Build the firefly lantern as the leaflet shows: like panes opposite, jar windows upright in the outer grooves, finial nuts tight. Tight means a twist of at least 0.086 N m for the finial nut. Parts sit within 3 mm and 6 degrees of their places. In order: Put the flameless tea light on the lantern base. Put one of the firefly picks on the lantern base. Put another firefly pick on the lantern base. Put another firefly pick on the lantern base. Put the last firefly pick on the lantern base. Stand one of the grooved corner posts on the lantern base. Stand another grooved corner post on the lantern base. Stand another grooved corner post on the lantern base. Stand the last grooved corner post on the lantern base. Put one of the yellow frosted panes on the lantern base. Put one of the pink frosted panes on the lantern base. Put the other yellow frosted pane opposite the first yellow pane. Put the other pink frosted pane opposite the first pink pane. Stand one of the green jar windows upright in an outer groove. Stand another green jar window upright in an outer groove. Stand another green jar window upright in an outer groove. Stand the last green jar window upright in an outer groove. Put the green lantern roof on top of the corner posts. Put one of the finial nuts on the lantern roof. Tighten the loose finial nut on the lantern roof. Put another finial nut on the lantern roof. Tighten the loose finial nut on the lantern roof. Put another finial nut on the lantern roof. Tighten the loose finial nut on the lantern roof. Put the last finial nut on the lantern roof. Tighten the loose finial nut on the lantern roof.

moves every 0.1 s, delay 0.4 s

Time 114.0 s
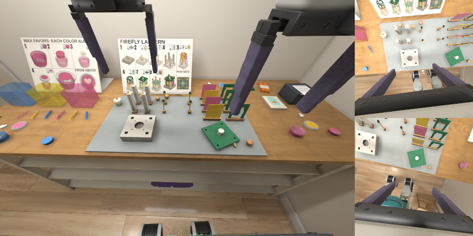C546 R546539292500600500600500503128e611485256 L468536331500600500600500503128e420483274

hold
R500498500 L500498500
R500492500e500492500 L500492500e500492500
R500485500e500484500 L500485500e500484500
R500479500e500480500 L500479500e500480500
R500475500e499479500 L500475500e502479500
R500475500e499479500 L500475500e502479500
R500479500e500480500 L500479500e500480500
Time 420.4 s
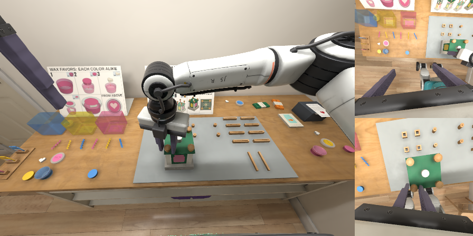C546 R492596302500600500599500485034e566520301 L426537290500600500598500521128e377495240

R501500501500469500500
R501500500500481500500
R500500500500491500500
hold
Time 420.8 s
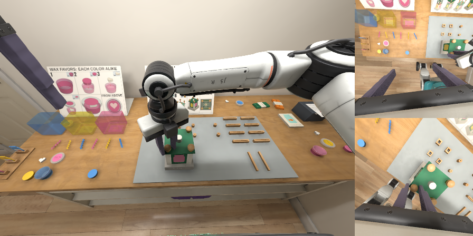C546 R492595302500600500581500558034e567523301 L426537290500600500598500521128e377495240

hold
hold
R500500500500500500482
hold
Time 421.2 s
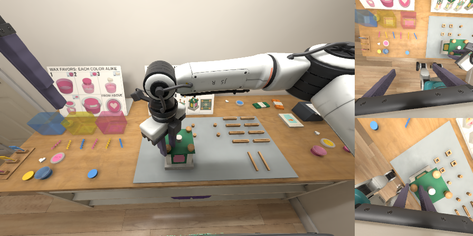C546 R492595302500600500564500577034e567524301 L426537290500600500598500521128e377495240

hold
hold
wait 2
R500500500500507500500
R500500500500520500490e499494499
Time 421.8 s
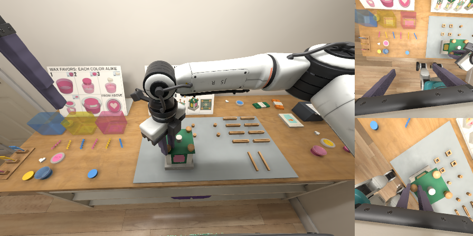C546 R492595302500600500564500577024e567524301 L426537290500600500598500521128e377495240

R500500500500534500500
R500500500500545500500
R500500500501551500500
R499500500501554499500
R500500500500554499500
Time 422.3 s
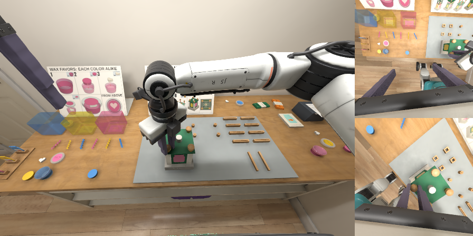C546 R492595302500600500574500567024e567523301 L426537290500600500598500521128e377495240

R500500500500554500500e498490498
R500500500500554500500
R500500500500553500500
R500500500500553500500
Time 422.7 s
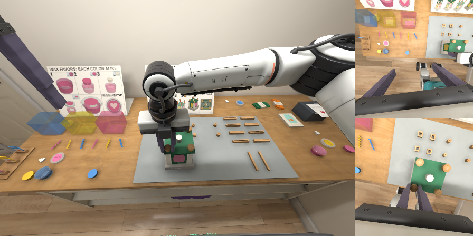C546 R492595302500600500600500498024e567520301 L426537290500600500598500521128e377495240

R500500500500554500500
R500500501500554500500
R500500501500553500500e497489497
R500500500500553500500
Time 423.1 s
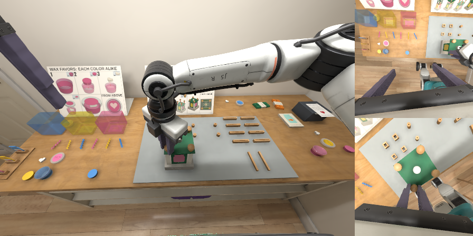C546 R492595302500600500566500425024e566517300 L426537290500600500598500521128e377495240

R501500500500554500500
R501500500500554500500
R501500500500553500500
R501500500500553499500e495488496
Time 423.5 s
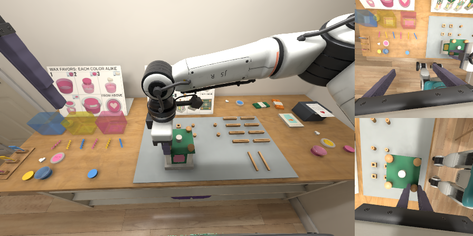C546 R492595303500600500490500401024e565513299 L426537290500600500598500521128e377495240

R500500500500554499500
R501500500500554500500
R501500499500554500500
R501500499500553500500e494485493
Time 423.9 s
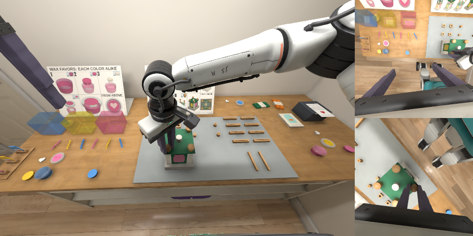C546 R492595303500600500420500440024e565509298 L426537290500600500598500521128e377495240

R500501499500553499500
R500501499500551499500
R500500499500547500500
R501500500500537500500
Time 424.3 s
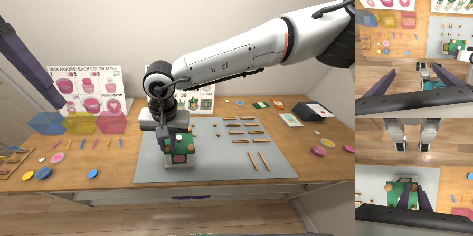C546 R492596303500600500402500519024e563504296 L426537290500600500598500521128e377495240

R500500500500525500500
R500500500500515500500
hold
hold
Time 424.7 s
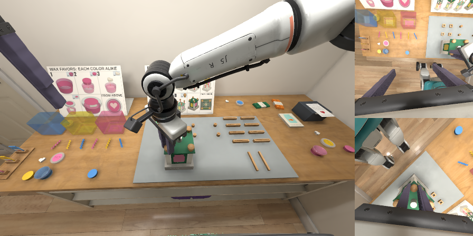C546 R492595303500600500443500582024e560498292 L426537290500600500598500521128e377495240

R500500500500500500510
hold
hold
hold
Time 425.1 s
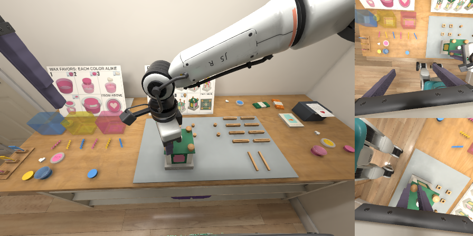C546 R492595303500600500466500594024e559496291 L426537290500600500598500521128e377495240

R500500500500497500500
R500500500500486500500
R500500500500473500500
R500500501500460500500
R500500501500451499500
